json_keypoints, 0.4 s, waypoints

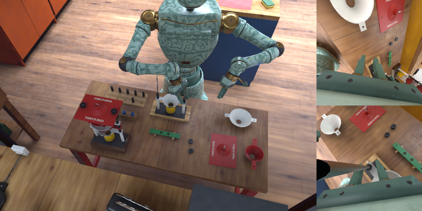R 525 -1 155, 33 41 -85, 79 -62 1, 36. L 481 211 152, 42 -34 -84, 66 -53 54, 24. Base. Camera 1405 -39 1365, -56 -8 -82, -9 100 -3
{"right": {"points": [485.2, -50.1, 256.8, 502.9, 16.6, 154.6, 547.1, -18.2, 155.0]}, "left": {"points": [431.1, 250.8, 253.0, 495.7, 199.0, 163.4, 467.0, 222.1, 140.0]}, "base": [0.0, 0.0, 0.000]}

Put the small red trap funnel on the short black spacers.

{"right": {"points": [387.4, -94.3, 344.6, 400.8, -26.7, 242.4, 446.8, -59.0, 242.5]}, "left": {"points": [510.4, 276.8, 227.1, 591.2, 260.5, 137.1, 555.0, 267.8, 113.9]}}
